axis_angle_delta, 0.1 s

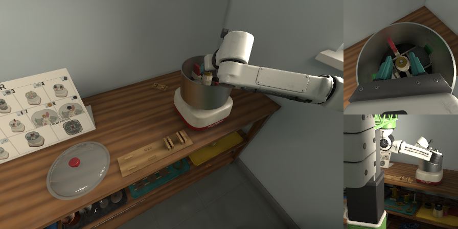R 831 -320 1063, 60 -39 -70, -54 -84 0, 46. Base. Camera 503 146 1401, 51 -41 -75, -63 -78 0

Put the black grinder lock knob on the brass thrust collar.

position: 0.0 0.0 1.8; rotation: -0.62 -0.78 -0.12 0.1
